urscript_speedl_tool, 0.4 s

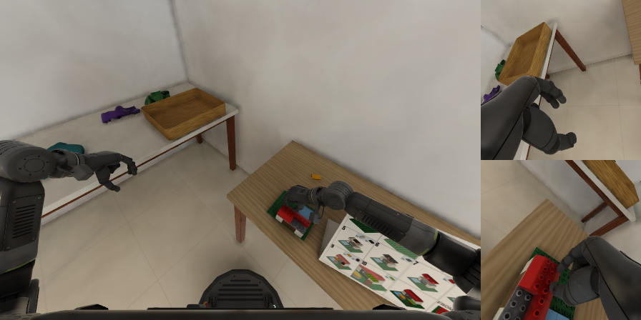R 215 634 317, 1 100 0, -74 1 67, 8, tips 15 32 124, 15 66 126, 6 44 74, -10 40 66, -22 39 59. L -370 415 301, 0 100 1, -26 1 -97, 50, tips 15 -14 125, 24 -79 125, 6 -79 125, -10 -40 66, -22 -39 59. Base. Head 0 47. Camera 727, 0 73 68, 100 0 0

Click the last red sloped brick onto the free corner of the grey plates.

speedl(in_tool([0.003, 0.002, -0.057, 0.00, 0.00, 0.00]), a=5) # right
rq_move(238) # right
set_thumb([0.000, 0.000, 0.000]) # right
set_index([0.001, -0.012, 0.000]) # right
set_middle([0.000, 0.000, 0.000]) # right
set_ring([0.000, 0.000, 0.000]) # right
set_little([0.000, 0.000, 0.000]) # right
speedl(in_tool([-0.001, 0.002, 0.000, 0.00, 0.00, 0.00]), a=5) # left
rq_move(123) # left
set_thumb([0.000, 0.000, 0.000]) # left
set_index([0.000, 0.000, 0.000]) # left
set_middle([0.000, 0.000, 0.000]) # left
set_ring([0.000, 0.000, 0.000]) # left
set_little([0.000, 0.000, 0.000]) # left
set_base([0.000, 0.000, 0.000])
set_head([0.00, 0.00])
